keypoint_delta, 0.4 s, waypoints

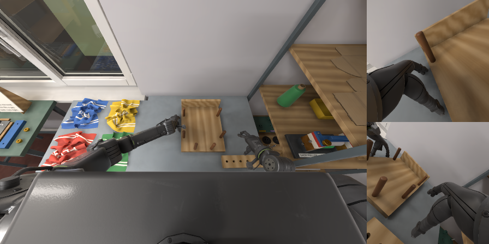R 301 600 194, -2 98 20, -13 -20 97, 81, tips 13 -11 103, 20 88 105, 6 89 105, -8 34 55, -18 33 50. L -32 743 378, 26 97 3, 8 1 -100, 81, tips 13 11 103, 20 -89 104, 5 -90 105, -8 -33 56, -18 -33 50. Base. Head 0 62. Camera 761, 0 88 47, 100 0 0

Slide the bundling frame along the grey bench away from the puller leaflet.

R500500500t500500500i500501500m500500501r500500500l500500500 L523500502500499497500501497t500500500i500500500r500500500l500500500 B500500500
